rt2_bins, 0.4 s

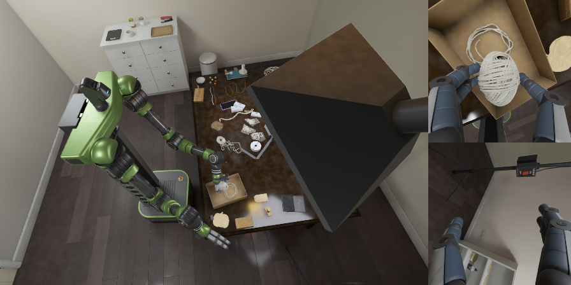R 583 -568 264, 76 -51 -41, 38 -17 91, 126, tips 0 -75 146, 12 74 147, -12 74 147. L 585 -193 87, 18 -17 -97, -32 -94 10, 60, tips 0 39 146, 12 -40 147, -12 -38 146. Camera 644 -726 1443, -7 55 -83, 100 0 -8

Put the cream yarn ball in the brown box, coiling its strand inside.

0 128 128 128 128 128 128 0 128 128 128 128 128 128 128 128 128 121 110 107 130 135 128 163 128 128 128 128 128 128 128 128 128
